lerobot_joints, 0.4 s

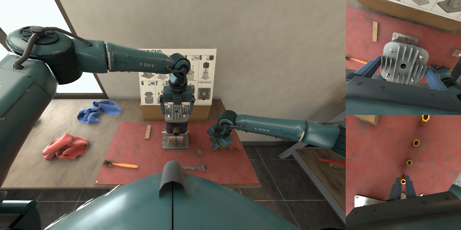R joints 67 49 -96 104 -111 72 -62, 414 -217 44, 0 0 -100, -86 -51 0, 12. L joints 104 6 -111 77 -72 75 67, 486 -18 227, 0 1 -100, 0 -100 -1, 110. Torso joints 449. Base. Head 0 46. Camera 110 0 592, 70 0 -72, 0 -100 0
{"right_j1.pos": 67.2, "right_j2.pos": 49.0, "right_j3.pos": -95.7, "right_j4.pos": 103.7, "right_j5.pos": -111.0, "right_j6.pos": 71.8, "right_j7.pos": -61.6, "right_grip.pos": 11, "left_j1.pos": 104.2, "left_j2.pos": 5.6, "left_j3.pos": -110.7, "left_j4.pos": 77.4, "left_j5.pos": -71.8, "left_j6.pos": 75.2, "left_j7.pos": 66.9, "left_grip.pos": 100, "t1.pos": 449.0, "forward.pos": 0.0, "left.pos": 0.0, "turn_left.pos": 0.0, "pan.pos": -0.1, "tilt.pos": 45.9}

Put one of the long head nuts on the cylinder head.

{"right_j1.pos": 72.9, "right_j2.pos": 55.7, "right_j3.pos": -92.3, "right_j4.pos": 113.2, "right_j5.pos": -105.7, "right_j6.pos": 78.9, "right_j7.pos": -61.3, "right_grip.pos": 0, "left_j1.pos": 104.2, "left_j2.pos": 5.6, "left_j3.pos": -110.7, "left_j4.pos": 77.4, "left_j5.pos": -71.8, "left_j6.pos": 75.2, "left_j7.pos": 67.0, "left_grip.pos": 100, "t1.pos": 449.0, "forward.pos": 0.0, "left.pos": 0.1, "turn_left.pos": 0.0, "pan.pos": -0.1, "tilt.pos": 45.9}
